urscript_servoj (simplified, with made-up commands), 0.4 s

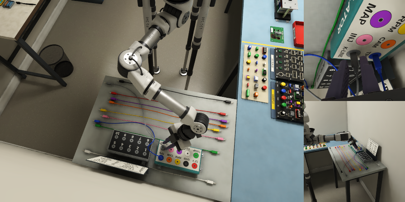R joints 36 95 -105 98 -117 97 -52, 812 -21 72, 27 -55 -79, 90 43 1, 19. Torso joints 661. Base. Camera 967 -36 952, -39 -7 -92, -6 100 -5
servoj([0.6286, 1.6635, -1.8358, 1.7039, -2.0408, 1.6879, -0.9128])
rq_move(211)
set_torso([0.661])
set_base([0.000, 0.000, 0.0000])

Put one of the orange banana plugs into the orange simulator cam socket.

servoj([0.6506, 1.6094, -1.6739, 1.7532, -1.9073, 1.6993, -0.8191])
set_torso([0.662])
